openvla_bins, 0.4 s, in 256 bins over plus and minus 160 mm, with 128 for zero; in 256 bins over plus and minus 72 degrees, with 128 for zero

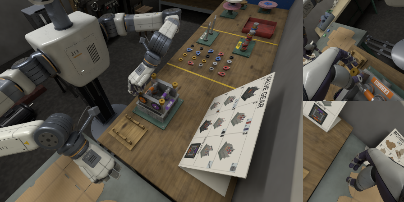R -138 225 493, 6 59 80, 83 42 -37, 24, tips 15 27 124, 23 66 126, 7 67 125, -9 40 66, -21 39 59. L -55 -52 659, 6 60 80, 84 -46 28, 24, tips 25 -28 124, 23 -68 125, 5 -66 125, -10 -41 57, -22 -42 52. Camera 657, -6 -59 -80

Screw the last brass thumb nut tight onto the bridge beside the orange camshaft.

128 128 128 128 128 128 65 128 128 128 128 128 128 128 128 128 128 128 128 128 128 128 128 122 121 128 128 128 82 124 127 128 128 129 128 129 128 129 127 128 131 129 130 132
